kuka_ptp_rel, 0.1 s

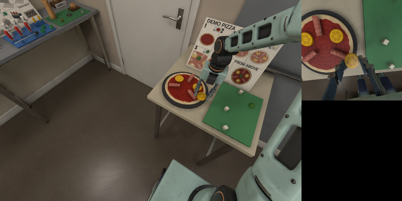R joints -4 36 25 103 -20 46 30, 480 191 96, -1 -1 -100, 15 -99 1, 48. Torso joints 409. Base. Camera -22 175 673, 46 31 -83, 56 -83 0

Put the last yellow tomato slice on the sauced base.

PTP_REL {A1 -2.99, A2 0.83, A3 -0.43, A4 -1.27, A5 0.27, A6 0.15, A7 3.69}
GRIP(47.6)
